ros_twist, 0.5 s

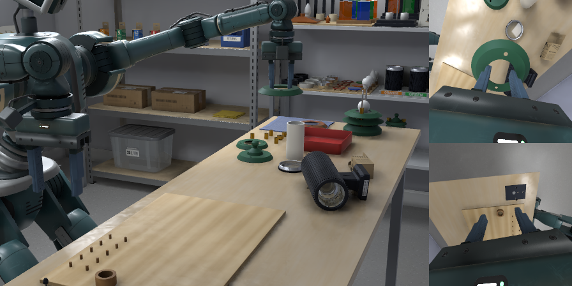R 444 -409 988, 0 0 -100, -99 -17 0, 61. L 529 437 1029, 0 0 -100, 92 39 0, 39. Base. Camera 1075 -1112 1311, -42 87 -27, 90 44 -1

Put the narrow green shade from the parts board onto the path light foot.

right_twist: {linear: {x: 0.000, y: 0.000, z: 0.000}, angular: {x: 0.00, y: 0.00, z: 0.00}}
right_gripper: {position: 0.061}
left_twist: {linear: {x: 0.000, y: 0.000, z: 0.000}, angular: {x: 0.00, y: 0.00, z: 0.00}}
left_gripper: {position: 0.044}
cmd_vel: {linear: {x: -0.015, y: 0.081}, angular: {z: -0.031}}
